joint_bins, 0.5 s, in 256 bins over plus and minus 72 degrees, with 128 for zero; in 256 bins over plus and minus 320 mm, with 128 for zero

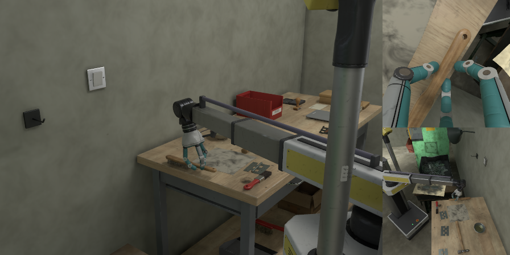R joints -29 204 226 -6 -107 -109, 759 368 38, -21 -22 -95, -73 68 0, 30, tips 0 -23 147, 21 12 147, -20 11 147. Torso joints 692. Camera -737 511 722, 94 -7 -33, -8 -100 -2

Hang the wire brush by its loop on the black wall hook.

128 128 128 128 128 128 0 128 137 123 117 122 120 138 122 121 128
